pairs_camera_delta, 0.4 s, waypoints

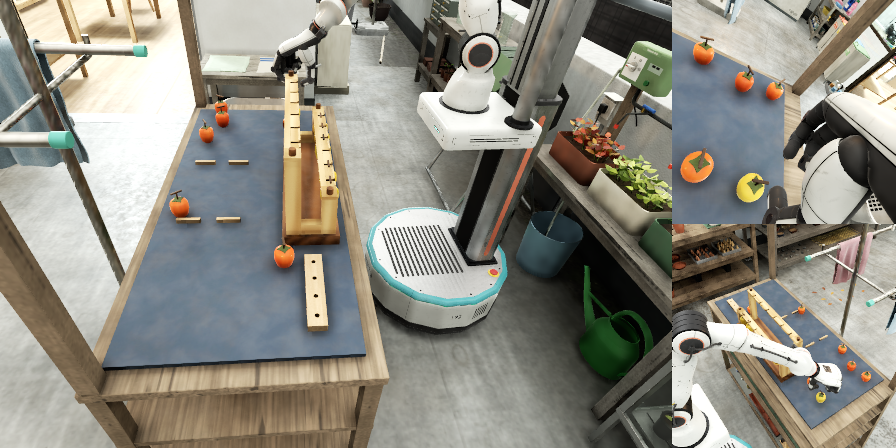R -151 -495 1410, -5 77 63, -97 -19 15, 25, tips 23 31 157, 25 92 157, 9 61 105, -14 57 94, -30 55 84. Base. Camera 1484, 6 -76 -64

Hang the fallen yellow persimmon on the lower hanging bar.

position x=+0 y=-1 z=-1 rotation rx=-0.3 ry=+3.6 rz=+2.9 grip=-14 thumb thumb_x=+2 thumb_y=+11 thumb_z=-2 index index_x=+0 index_y=-4 index_z=+0 middle middle_x=+0 middle_y=+0 middle_z=+1 ring ring_x=+0 ring_y=+0 ring_z=+0 little little_x=+0 little_y=+0 little_z=+0 | base forward=+0 left=+0 turn_left=+0.0
